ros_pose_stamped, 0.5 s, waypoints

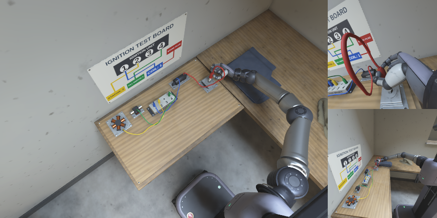R 598 -380 114, 37 87 -31, 93 -37 8, 7, tips 16 25 91, 15 51 92, 5 38 53, -8 36 47. Base. Camera 336 176 1015, 28 -24 -93, -65 -76 1
pose: {position: {x: 0.5977, y: -0.3796, z: 0.1143}, orientation: {x: -0.656, y: -0.475, z: -0.503, w: 0.301}}
gripper: {position: 0.0071}
thumb: {thumb_x: 0.0162, thumb_y: 0.0247, thumb_z: 0.0910}
index: {index_x: 0.0149, index_y: 0.0511, index_z: 0.0918}
middle: {middle_x: 0.0050, middle_y: 0.0377, middle_z: 0.0528}
ring: {ring_x: -0.0082, ring_y: 0.0362, ring_z: 0.0468}
base: {forward: 0.0000, left: 0.0000, turn_left: 0.000}

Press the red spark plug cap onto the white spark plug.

pose: {position: {x: 0.5982, y: -0.3792, z: 0.1033}, orientation: {x: -0.654, y: -0.476, z: -0.505, w: 0.300}}
gripper: {position: 0.0000}
thumb: {thumb_x: 0.0163, thumb_y: 0.0377, thumb_z: 0.0849}
index: {index_x: 0.0169, index_y: 0.0396, index_z: 0.0849}
middle: {middle_x: 0.0050, middle_y: 0.0377, middle_z: 0.0527}
ring: {ring_x: -0.0082, ring_y: 0.0363, ring_z: 0.0467}
